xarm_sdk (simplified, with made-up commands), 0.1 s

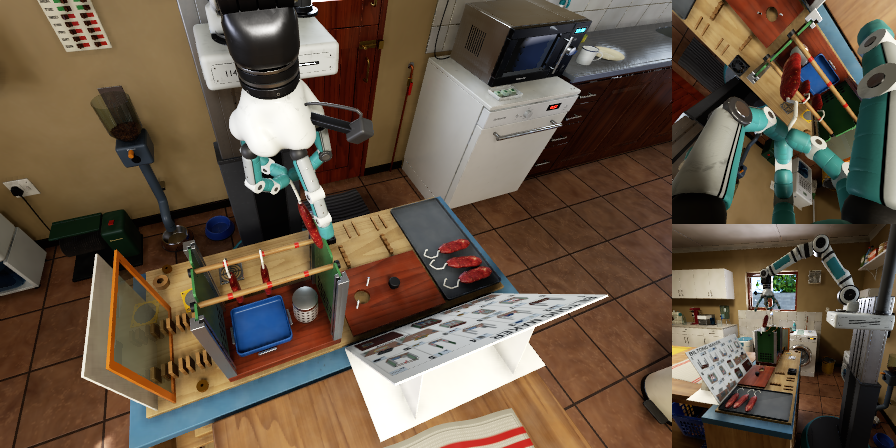R 604 -30 452, -11 8 -99, -10 -99 -7, 1, tips 0 -8 132, 96 -31 142, 6 7 133, -6 7 132, -96 -31 142. Base. Camera 940 -98 757, -60 25 -76, 35 94 4
arm.set_servo_cartesian([604.0, -29.9, 451.7, -176.1, 6.6, -5.5])
arm.set_gripper_position(5)
arm.move_thumb(0.0, -7.9, 132.2)
arm.move_index(96.0, -31.1, 141.6)
arm.move_middle(5.8, 6.7, 132.5)
arm.move_ring(-5.6, 6.7, 131.5)
arm.move_little(-95.5, -31.0, 141.7)
base.move(0.0, 0.0, 0.0)

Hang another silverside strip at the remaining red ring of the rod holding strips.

arm.set_servo_cartesian([595.0, -27.2, 413.9, -175.5, 8.1, -8.4])
arm.set_gripper_position(0)
arm.move_thumb(0.0, -4.9, 130.4)
arm.move_index(96.3, -31.2, 141.4)
arm.move_middle(4.4, 4.3, 130.9)
arm.move_ring(-4.7, 5.6, 130.5)
arm.move_little(-95.5, -30.7, 142.2)
